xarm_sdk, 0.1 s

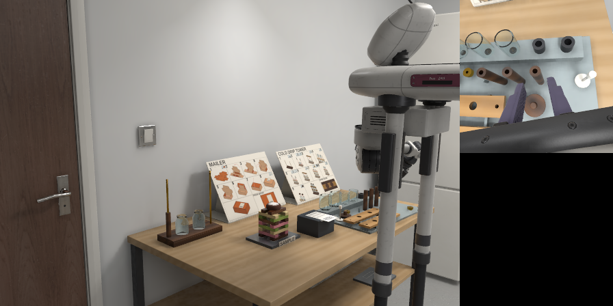R 485 -646 918, 61 8 -79, 13 -99 0, 34. Base. Camera -399 1338 1419, 69 -70 -17, -71 -70 -1
arm.set_servo_cartesian([484.6, -646.4, 917.8, -179.9, -37.9, 7.2])
arm.set_gripper_position(262)
base.move(0.0, 0.0, 0.0)

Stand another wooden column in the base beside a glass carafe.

arm.set_servo_cartesian([489.8, -645.7, 911.2, -179.9, -37.9, 6.7])
base.move(-0.1, -0.2, 0.0)
